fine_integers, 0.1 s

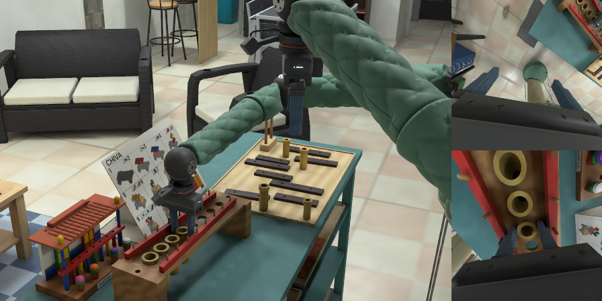R 864 -71 139, 0 -1 -100, 90 -44 1, 44. L 590 319 635, 0 0 -100, 0 -100 0, 110. Base. Camera 644 1303 1003, 6 -91 -41, -100 -7 0
86353,-7143,13901,26617,16515,-14,4387,58963,31913,63509,-31407,-8,33,11000,0,0,0

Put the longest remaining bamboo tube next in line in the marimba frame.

86319,-7170,15128,26617,16519,-28,4387,59008,31906,63490,-31397,-7,41,11000,-1,2,2
